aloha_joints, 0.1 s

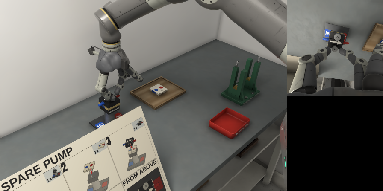R joints 8 53 -17 72 -2 66 66, 706 -205 157, 0 0 -100, -36 -93 0, 24, tips 0 -25 176, 30 122 159, 0 22 178, -30 122 159. Torso joints 833. Base. Camera 346 670 803, 22 -79 -57, -96 -29 3
[0.137, 0.934, -0.293, 1.260, -0.030, 1.157, 1.149, 0.16, 0.000, -0.025, 0.176, 0.030, 0.122, 0.159, 0.000, 0.022, 0.178, -0.030, 0.122, 0.159, 0.833, 0.000, 0.000, 0.000]

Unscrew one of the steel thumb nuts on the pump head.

[0.070, 0.953, -0.407, 1.266, 0.077, 1.172, 1.544, 0.16, 0.000, -0.024, 0.176, 0.030, 0.125, 0.156, 0.000, 0.022, 0.178, -0.030, 0.125, 0.156, 0.833, 0.000, 0.000, 0.000]
